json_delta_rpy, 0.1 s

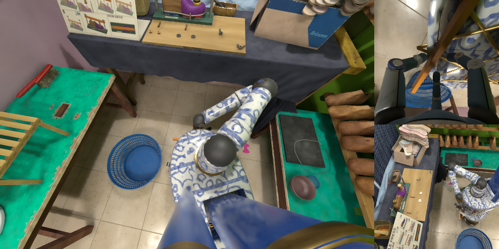R 228 12 309, -15 8 -99, -90 40 17, 47, tips 0 -31 147, 27 16 147, -28 16 147. Base. Head -15 66. Camera -3 136 1169, 39 -10 -91, -26 -97 0

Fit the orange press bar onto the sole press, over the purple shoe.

{"arm": {"position": {"x": -0.7, "y": 0.1, "z": -6.0}, "rotation": {"roll": 0.1, "pitch": -0.7, "yaw": 0.0}, "grip": 0.29, "thumb": {"thumb_x": 0.0, "thumb_y": -3.9, "thumb_z": 2.0}, "index": {"index_x": 4.0, "index_y": 2.4, "index_z": 2.0}, "middle": {"middle_x": -4.1, "middle_y": 2.3, "middle_z": 2.0}}}
